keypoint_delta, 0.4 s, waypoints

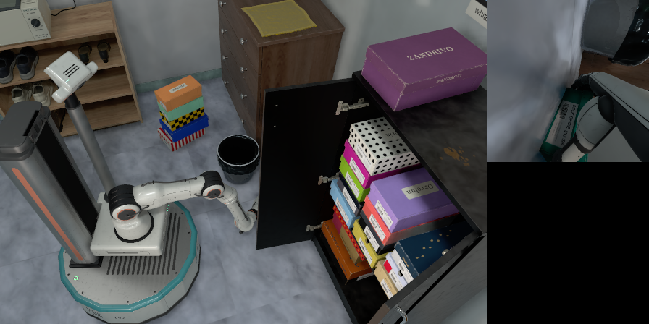R 184 1843 1183, 85 50 18, -20 0 98, 136, tips 22 -39 162, 30 166 165, 5 167 165, -18 169 160, -40 162 135. Base. Camera 1870, 0 77 64, 100 0 0

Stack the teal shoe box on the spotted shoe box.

R505500501t500509504i500495503m500496502r500499501l500499501
